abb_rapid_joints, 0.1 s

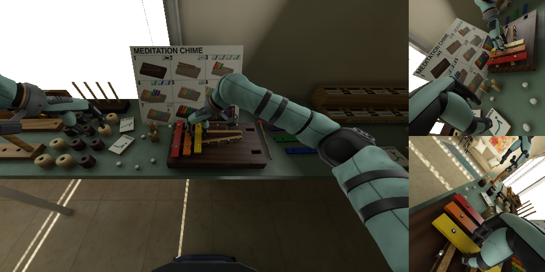R joints 86 36 -54 83 115 -80 -8, 560 26 847, 1 1 -100, 2 100 1, 23, tips 13 19 105, 18 55 106, 3 55 105. L joints 67 105 -41 120 122 -61 20, 492 302 949, 0 0 -100, -82 58 0, 17, tips 12 -19 105, 12 -60 106, 5 -37 62. Torso joints 133. Base. Head 0 34. Camera 226 1 1234, 64 0 -77, 0 -100 0
T_ROB_R: MoveAbsJ [85.7,35.6,-54.2,82.8,115.1,-79.8,-8.1], vmax, fine, tool0;
T_ROB_R: g_MoveTo 23.1;
T_ROB_R: Set_thumb [12.6,19.3,105.2];
T_ROB_R: Set_index [18.1,55.1,105.8];
T_ROB_R: Set_middle [3.4,54.8,104.9];
T_ROB_L: MoveAbsJ [66.6,105.3,-40.9,120.4,121.9,-61.4,19.8], vmax, fine, tool0;
T_ROB_L: g_MoveTo 16.6;
T_ROB_L: Set_thumb [12.3,-19.0,104.8];
T_ROB_L: Set_index [12.4,-59.6,105.8];
T_ROB_L: Set_middle [5.5,-36.7,62.0];
Set_torso [133.4];
Set_base [0.0,0.0,0.0];
Set_head [0.0,33.8];

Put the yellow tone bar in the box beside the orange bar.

T_ROB_R: MoveAbsJ [85.9,35.8,-54.1,82.9,115.4,-80.1,-8.0], vmax, fine, tool0;
T_ROB_R: g_MoveTo 29.7;
T_ROB_R: Set_thumb [12.6,15.2,104.8];
T_ROB_R: Set_index [18.1,60.5,105.3];
T_ROB_R: Set_middle [3.4,61.8,104.9];
T_ROB_L: g_MoveTo 16.9;
T_ROB_L: Set_thumb [12.4,-18.7,104.9];
T_ROB_L: Set_index [12.3,-59.3,105.8];
T_ROB_L: Set_middle [5.4,-36.9,61.6];
Set_base [0.1,0.0,0.0];
Set_head [0.1,33.8];
